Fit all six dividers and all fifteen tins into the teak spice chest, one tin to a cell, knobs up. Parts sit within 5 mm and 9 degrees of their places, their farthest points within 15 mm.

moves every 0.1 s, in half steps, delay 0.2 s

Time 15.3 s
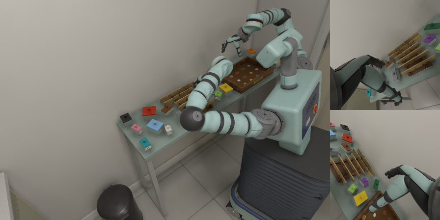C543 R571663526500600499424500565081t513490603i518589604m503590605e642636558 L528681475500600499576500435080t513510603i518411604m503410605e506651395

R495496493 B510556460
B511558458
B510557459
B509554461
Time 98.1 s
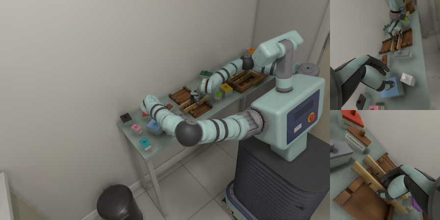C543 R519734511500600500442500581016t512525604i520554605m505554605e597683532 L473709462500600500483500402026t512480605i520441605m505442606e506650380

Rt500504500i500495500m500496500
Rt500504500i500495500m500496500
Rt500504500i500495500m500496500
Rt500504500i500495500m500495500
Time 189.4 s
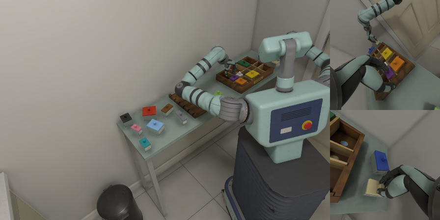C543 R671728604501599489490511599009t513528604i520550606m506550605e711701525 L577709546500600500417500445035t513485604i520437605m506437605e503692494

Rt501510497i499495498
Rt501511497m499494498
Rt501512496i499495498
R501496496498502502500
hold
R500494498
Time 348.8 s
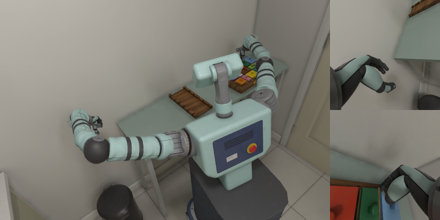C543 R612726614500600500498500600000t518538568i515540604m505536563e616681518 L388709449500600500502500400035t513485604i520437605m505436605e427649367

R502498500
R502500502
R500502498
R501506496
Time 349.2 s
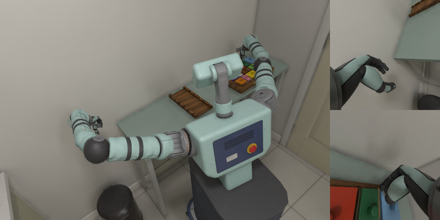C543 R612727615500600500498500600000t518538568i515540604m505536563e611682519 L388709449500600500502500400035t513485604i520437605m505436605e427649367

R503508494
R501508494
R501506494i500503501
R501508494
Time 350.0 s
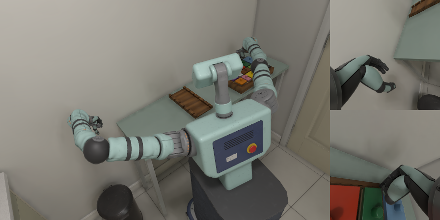C543 R612730615500600500498500600000t518538568i514542605m505536563e610684519 L388709449500600500501500400035t513485604i520437605m505436605e427649367

Ri500499500
Ri500501500
Ri500499500
R501496496i500497499
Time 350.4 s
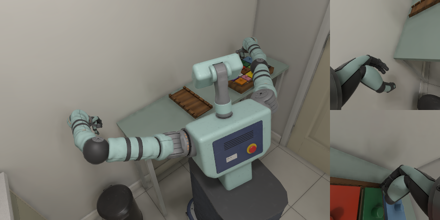C543 R612730615500600501498499600000t518538568i514541605m505536563e610684519 L388709449501600500501500400035t513485604i520437605m505436605e426649367

R498476498500500500500i500498499
R501458496
R504448488i500501500
R514446470500494500500i500501500
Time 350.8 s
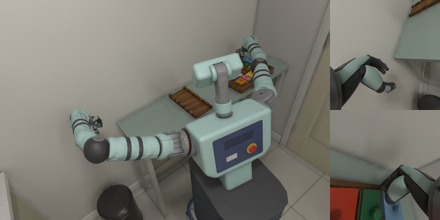C543 R612726616500600500498500600000t518537568i515538604m505536563e611682519 L388709450500600500501500400035t513485604i520437605m505436605e427649367

R527448445500490500500e613466456
R540456424500486502500e619460441
R548466409500484502500i499504501
R551472404498482502500
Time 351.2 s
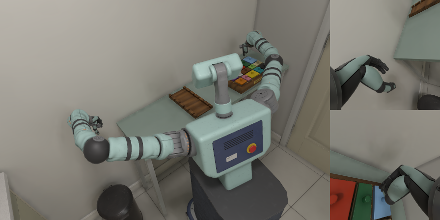C543 R617716606500600501491499600000t518537568i515538604m505536563e633674510 L388709449500600500501500400035t513485604i520437605m505436605e427649367

R551478402498480502500
R551480404498480502500i500501501
R553480404498480500500
R553480404498482500500
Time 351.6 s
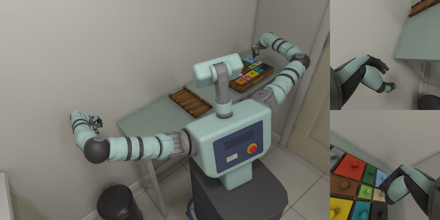C543 R628711585500600501478499597000t518537568i515539604m505536563e652666491 L388709449500600500501500400035t513485604i520437605m505436605e427649367

R550482406498482502500
R545486419498484502500
R534492440498488502500
R521498464498492502500
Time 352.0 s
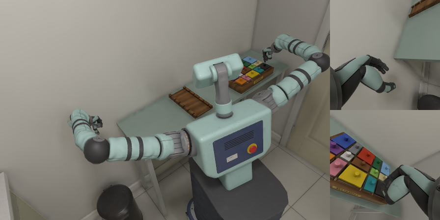C543 R639708565500600501465499594000t518537568i515540604m505536563e659655472 L388709449500600500501500400035t513485604i520437605m505436605e427649367

R510498485
hold
R502498498
hold
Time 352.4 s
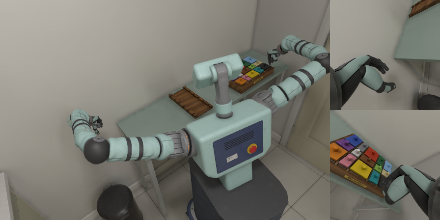C543 R642708561500600500462500592000t518537568i515540604m505536563e660653468 L388709449500600500501500400035t513485604i520437605m505436605e426649367

hold
hold
R500498500
hold
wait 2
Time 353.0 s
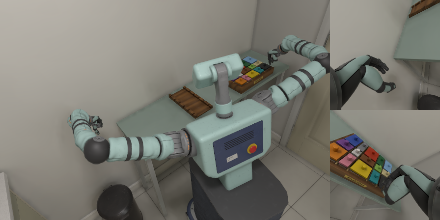C543 R642708561500600500462500592000t518537568i515540604m505536563e660653468 L388709449500600500501500400035t513485604i520437605m505436605e426649367

Rt500500501i499503501
Rt499499513i499514503m499501508
Rt498486531i500531504m499508525
Rt496462535i502541500m498532539
Rt496457523i503535497m499545534
Rt497464507i503521496m499541517
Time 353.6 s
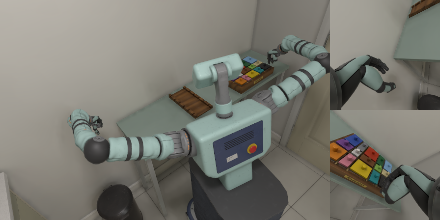C543 R642708561500600500462500592005t516532589i514560608m504539580e660653468 L388709449500600500501500400035t513485604i520437605m505436605e426649367

Rm500527503
Rt500492498m500513499
hold
Ri501501500
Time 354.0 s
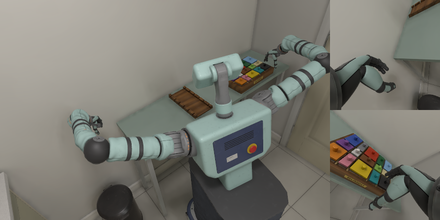C543 R642708561500600500462500592081t513491604i517588605m503586606e660653468 L388709449500600500501500400035t513485604i520437605m505436605e426649367

hold
hold
hold
hold
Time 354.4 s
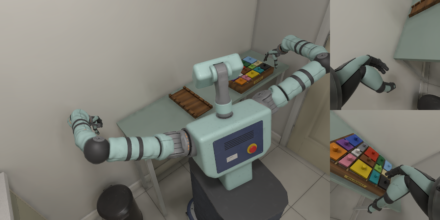C543 R642708561500600500462500592081t513489603i518589604m503589605e660653468 L388709449500600500501500400035t513485604i520437605m505436605e426649367

hold
hold
hold
hold
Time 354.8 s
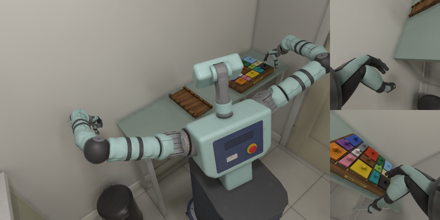C543 R642708561500600500462500592081t513489603i518589604m503589605e660653468 L388709449500600500501500400035t513485604i520437605m505436605e426649367

hold
hold
hold
hold
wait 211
done
